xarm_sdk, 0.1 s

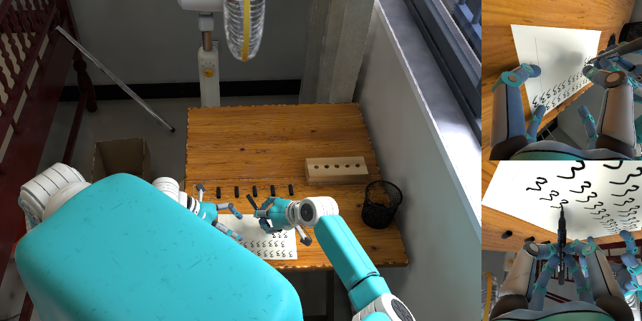R 449 102 719, 1 72 -69, -71 49 51, 11, tips 0 -12 122, 13 0 122, 0 12 121, -12 0 122. L 365 146 700, 45 -56 -70, 86 6 51, 80, tips 0 47 123, 47 0 123, 0 -47 123, -47 0 123. Base. Camera -204 -346 1773, 53 43 -73, 62 -78 0
right.set_servo_cartesian([448.6, 101.6, 718.8, 143.8, 31.0, -145.6])
right.set_gripper_position(74)
right.move_thumb(0.0, -12.1, 121.6)
right.move_index(12.5, 0.0, 121.6)
right.move_middle(0.0, 12.2, 121.3)
right.move_ring(-12.4, 0.0, 121.6)
left.set_servo_cartesian([365.0, 146.0, 699.8, 144.1, 30.3, 73.8])
left.set_gripper_position(541)
left.move_thumb(0.0, 46.6, 123.0)
left.move_index(46.8, 0.0, 123.1)
left.move_middle(0.0, -47.1, 123.0)
left.move_ring(-46.8, 0.0, 122.8)
base.move(0.0, 0.0, 0.0)

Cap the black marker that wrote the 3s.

right.set_servo_cartesian([437.9, 106.5, 726.5, 143.8, 31.0, -145.6])
right.set_gripper_position(0)
right.move_thumb(0.0, 8.9, 107.6)
right.move_index(-17.5, -2.0, 98.6)
right.move_middle(2.0, -17.8, 97.3)
right.move_ring(16.6, -3.0, 99.6)
left.set_servo_cartesian([364.2, 146.3, 694.7, 144.3, 30.3, 73.9])
left.set_gripper_position(591)
left.move_thumb(0.0, 46.8, 122.7)
left.move_index(48.3, 0.0, 124.0)
left.move_middle(0.0, -54.1, 123.1)
left.move_ring(-47.0, 0.0, 122.8)
